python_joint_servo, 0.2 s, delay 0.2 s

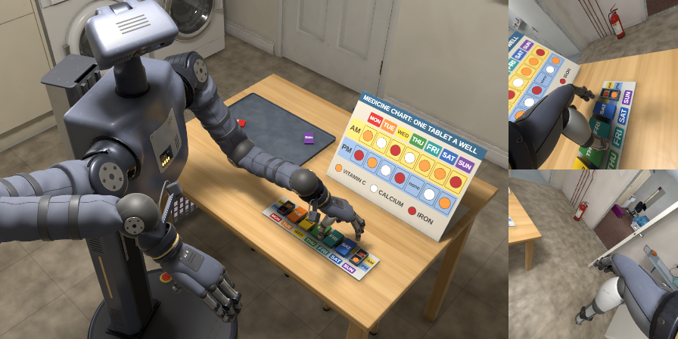R joints 35 122 -20 131 103 -53 31, 383 -380 390, 0 0 -100, 100 0 0, 96, tips 15 -12 123, 21 106 124, 4 106 125, -13 107 122, -28 104 102. L joints 21 13 -33 103 -7 -89 51, 551 141 59, 3 1 -100, -94 -34 -3, 90, tips 15 5 124, 24 -99 125, 6 -102 125, -10 -40 66, -21 -39 59. Torso joints 684. Base. Camera 661 -912 1236, -24 70 -67, 95 33 0
right.servo_j([0.604, 2.131, -0.350, 2.283, 1.806, -0.932, 0.545])
right.gripper.move(0.096)
right.move_thumb(0.015, -0.012, 0.123)
right.move_index(0.021, 0.106, 0.124)
right.move_middle(0.004, 0.106, 0.125)
right.move_ring(-0.013, 0.107, 0.122)
right.move_little(-0.028, 0.104, 0.102)
left.servo_j([0.375, 0.235, -0.571, 1.790, -0.127, -1.555, 0.892])
left.gripper.move(0.090)
left.move_thumb(0.015, 0.005, 0.124)
left.move_index(0.024, -0.099, 0.125)
left.move_middle(0.006, -0.102, 0.125)
left.move_ring(-0.010, -0.040, 0.066)
left.move_little(-0.021, -0.039, 0.059)
torso.move(0.684)
base.move(0.000, 0.000, 0.000)

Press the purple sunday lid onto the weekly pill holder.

right.servo_j([0.604, 2.131, -0.350, 2.282, 1.807, -0.932, 0.544])
left.servo_j([0.234, 0.327, -0.452, 1.956, -0.172, -1.702, 1.026])
left.gripper.move(0.069)
left.move_thumb(0.015, -0.005, 0.124)
left.move_index(0.024, -0.089, 0.125)
left.move_middle(0.007, -0.091, 0.125)
left.move_little(-0.021, -0.038, 0.059)
